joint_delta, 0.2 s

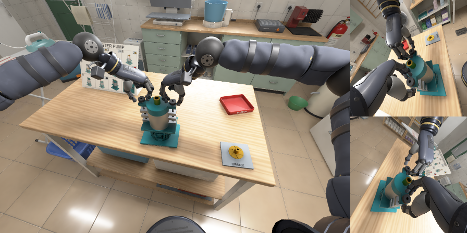R joints 103 38 -96 105 92 -53 13, 525 -43 239, 0 -1 -100, 56 83 0, 33, tips 15 23 124, 24 71 125, 7 71 125, -10 40 64, -22 39 57. L joints 93 38 -85 89 111 -65 -30, 554 79 241, 0 0 -100, -19 98 0, 33, tips 15 -23 124, 24 -71 125, 6 -71 125, -10 -40 65, -22 -39 58. Torso joints 756. Base. Head -6 48. Camera 129 -8 587, 67 -7 -74, -11 -99 0

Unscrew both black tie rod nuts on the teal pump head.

R511487502559332427833491t500505500i500496500m500495500r500500502l501500503 L470435550378579357247492t500496500i500505500m500505500r500500501l500500501 T498 B500500500
